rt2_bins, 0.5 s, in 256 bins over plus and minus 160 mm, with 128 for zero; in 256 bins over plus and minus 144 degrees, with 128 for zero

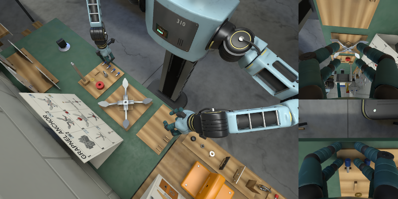R 236 -366 15, 0 0 -100, 2 100 0, 21, tips 19 -19 131, 19 19 131, -19 18 131, -19 -18 131. L 369 217 238, 3 -46 -89, 100 7 0, 30, tips 18 23 131, 19 -23 131, -19 -24 131, -19 23 131. Base. Camera 561 230 843, -31 -22 -92, -63 77 3

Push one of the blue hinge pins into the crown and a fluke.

0 128 128 128 128 128 128 244 128 135 128 128 121 128 128 120 128 128 135 128 128 128 128 128 128 128 187 128 128 128 128 128 128 128 128 128 128 128 128 128 128 128
